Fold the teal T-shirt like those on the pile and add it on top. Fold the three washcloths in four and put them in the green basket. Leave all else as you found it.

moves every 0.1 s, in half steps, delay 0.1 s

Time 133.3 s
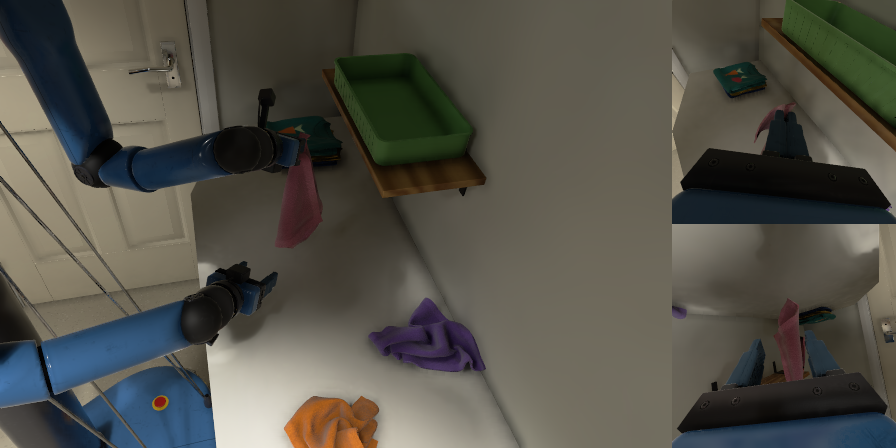C544 R475700415532548582407500536057e392651323 L492653462539546580590498457004e399655440

R496500508 L504498504
hold
hold
hold
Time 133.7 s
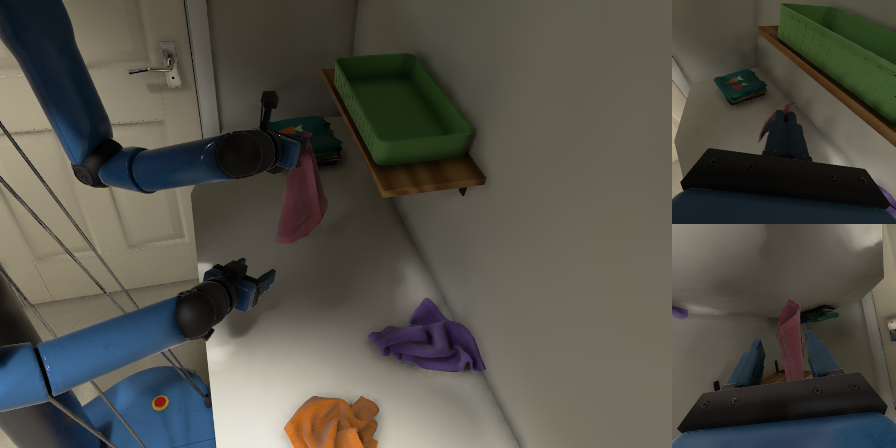C544 R474700416533547582407499538057e393651322 L493653463539544581590500456004e399655440

hold
hold
hold
hold
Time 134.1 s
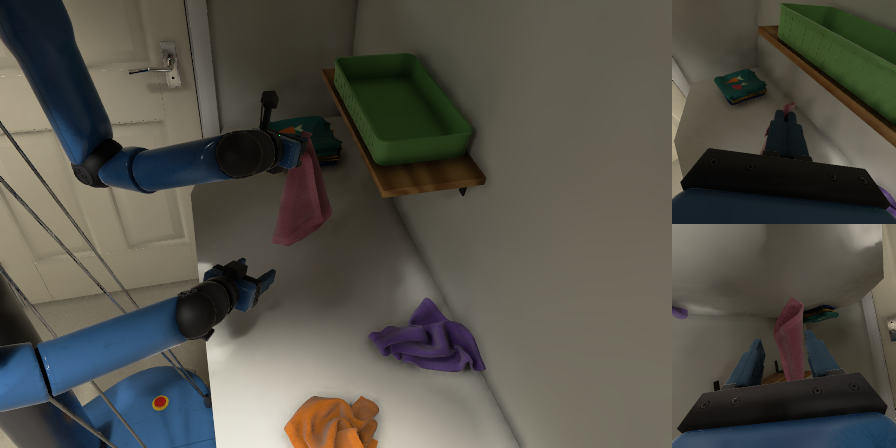C544 R474700416533547582407499538057e393651322 L493653463539544581590500456004e399655440

hold
hold
hold
hold
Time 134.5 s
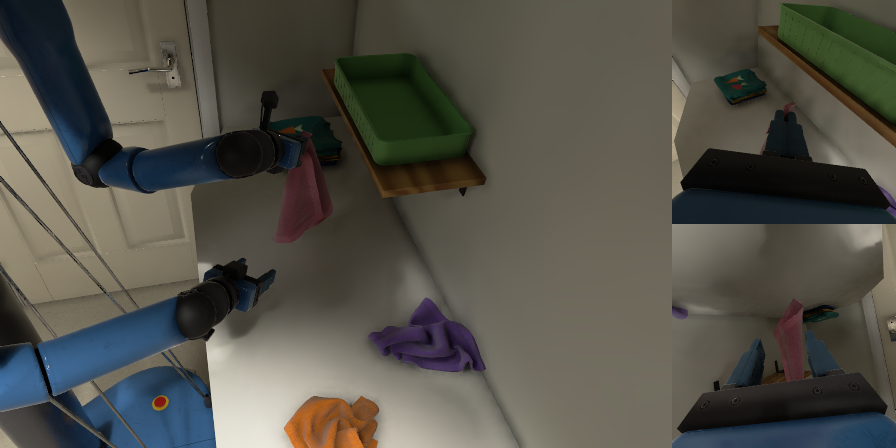C544 R474700416533547582407499538057e393651322 L493653463539544581590500456004e399655440

hold
hold
hold
hold
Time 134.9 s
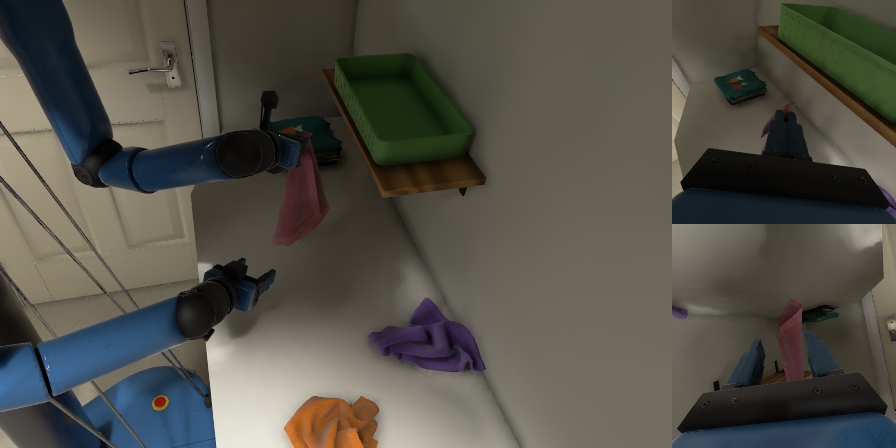C544 R474700416533547582407499538057e393651322 L493653463539544581590500456004e399655440

hold
hold
hold
hold
